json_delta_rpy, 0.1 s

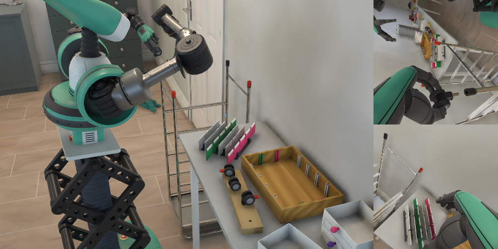R 427 58 395, 0 0 -100, 100 0 0, 96, tips 15 -12 123, 21 106 124, 4 106 125, -13 107 122, -28 104 102. L 457 544 289, 58 -10 -81, 17 98 0, 30, tips 15 -22 124, 24 -68 126, 6 -68 125, -10 -43 56, -22 -42 51. Base. Camera -160 -1309 927, 34 81 -49, 91 -40 -3

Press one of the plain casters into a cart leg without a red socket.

{"left": {"grip": 0.17}}
